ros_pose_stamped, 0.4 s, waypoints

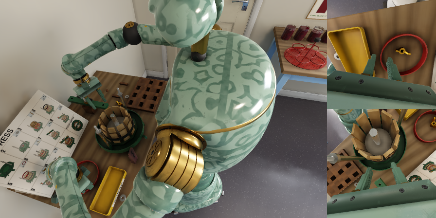R 505 -33 1006, -31 15 -94, 43 90 1, 50. L 430 300 864, 0 0 -100, 93 -36 1, 30. Base. Camera 15 359 1628, 22 -56 -80, -96 -29 -6
right_pose: {position: {x: 0.5053, y: -0.0330, z: 1.0058}, orientation: {x: -0.217, y: -0.960, z: -0.041, w: 0.170}}
right_gripper: {position: 0.0503}
left_pose: {position: {x: 0.4302, y: 0.3000, z: 0.8643}, orientation: {x: 0.823, y: 0.567, z: 0.001, w: 0.003}}
left_gripper: {position: 0.0299}
base: {forward: 0.0000, left: 0.0000, turn_left: 0.000}

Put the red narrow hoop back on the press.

right_pose: {position: {x: 0.5054, y: -0.0329, z: 1.0057}, orientation: {x: -0.217, y: -0.960, z: -0.041, w: 0.170}}
left_pose: {position: {x: 0.4295, y: 0.3003, z: 0.8192}, orientation: {x: 0.826, y: 0.564, z: -0.001, w: 0.003}}
base: {forward: 0.0001, left: 0.0000, turn_left: 0.000}
